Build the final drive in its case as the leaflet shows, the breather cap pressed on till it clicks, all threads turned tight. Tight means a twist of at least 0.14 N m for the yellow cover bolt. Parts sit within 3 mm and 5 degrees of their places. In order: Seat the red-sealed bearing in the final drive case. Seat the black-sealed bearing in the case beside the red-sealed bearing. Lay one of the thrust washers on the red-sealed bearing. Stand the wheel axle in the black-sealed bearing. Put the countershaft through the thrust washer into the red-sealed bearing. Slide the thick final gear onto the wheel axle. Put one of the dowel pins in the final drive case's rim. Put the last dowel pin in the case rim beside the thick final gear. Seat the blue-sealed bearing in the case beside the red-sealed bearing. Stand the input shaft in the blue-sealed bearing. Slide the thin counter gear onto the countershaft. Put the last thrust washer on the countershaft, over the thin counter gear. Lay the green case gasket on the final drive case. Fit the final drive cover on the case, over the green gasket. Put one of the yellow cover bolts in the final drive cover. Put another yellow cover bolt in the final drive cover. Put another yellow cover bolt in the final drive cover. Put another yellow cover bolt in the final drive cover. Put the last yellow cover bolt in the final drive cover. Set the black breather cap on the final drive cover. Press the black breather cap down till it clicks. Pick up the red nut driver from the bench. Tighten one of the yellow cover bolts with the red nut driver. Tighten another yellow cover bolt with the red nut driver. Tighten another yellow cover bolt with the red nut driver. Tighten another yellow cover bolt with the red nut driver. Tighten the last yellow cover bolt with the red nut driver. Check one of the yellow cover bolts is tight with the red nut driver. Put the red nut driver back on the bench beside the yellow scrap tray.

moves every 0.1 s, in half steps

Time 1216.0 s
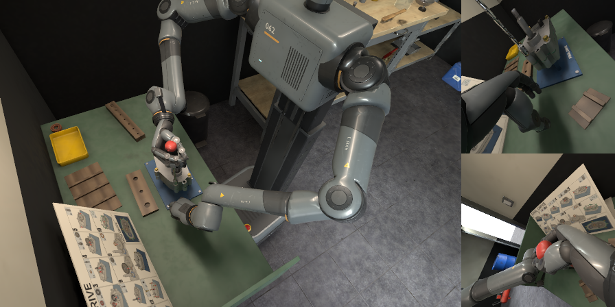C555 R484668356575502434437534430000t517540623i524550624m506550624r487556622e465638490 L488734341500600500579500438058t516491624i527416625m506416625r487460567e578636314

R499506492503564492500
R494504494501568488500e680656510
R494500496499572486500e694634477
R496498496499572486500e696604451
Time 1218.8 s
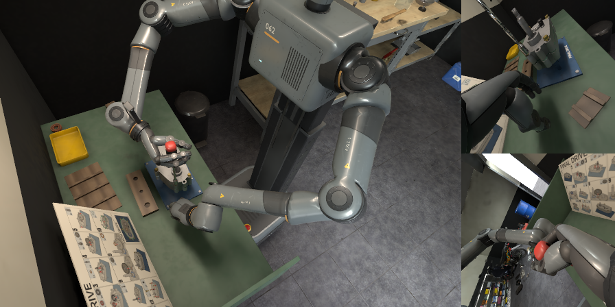C555 R486668363600500503503537407004t515533625i524553626m506553625r486558622e456629466 L488734341500600500579500438058t516491624i527416625m506416625r487460567e578636314

R501502488500564498500t502509499r501493499e500472580
R499504486502576498500t502509498i500497499m500498499e517502594
R499504488504578496500t503514496i500494498m500497498e539544597
R499506492504570496500t503519494i499491497m500496498e556572584
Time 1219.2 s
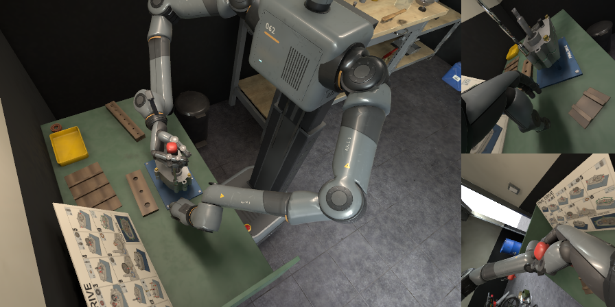C555 R485667357586500448451534420000t516536624i524550624m506549624r487557622e459630484 L488734341500600501579500438058t516491624i527416625m506416625r487460567e578636314

R498506494506560494500e579604568
R501508492507560492500m500498499
R495508492503566490500r501491498e660664530
R490508493503570488500e689654500
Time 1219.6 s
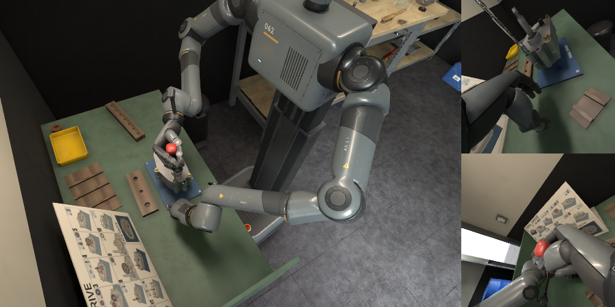C555 R482668354556501417421533448000t518547621i524555626m506545622r487558623e482658495 L487734341500600500579500438058t516491624i527416625m506416625r487460567e578636314

R488508499505572488500e699622469
R488510499503570488500e705592443
R490510499501560486500e677558435
R492512495497548486500t501505498e643530437
